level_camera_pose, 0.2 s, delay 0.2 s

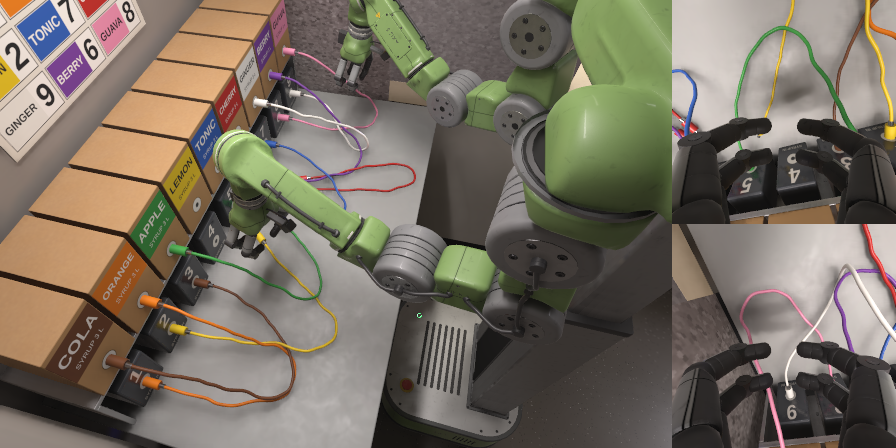R 14 719 955, -13 99 7, -45 0 -89, 24, tips 18 -20 131, 18 20 131, -18 20 131, -18 -20 131. L -185 718 458, -9 99 5, -56 -1 -83, 24, tips 19 20 130, 18 -20 130, -18 -20 131, -18 21 130. Base. Camera 1721, -3 83 56, 100 4 0
R504680489487599507455500411024t500500500i500500500m500500500r500500500 L454680364491599505444499417024t500500500i500500500m500500500r500500500 B500500500

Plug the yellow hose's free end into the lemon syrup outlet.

R504680489487599507455500411025 L457701371494600505431500428024
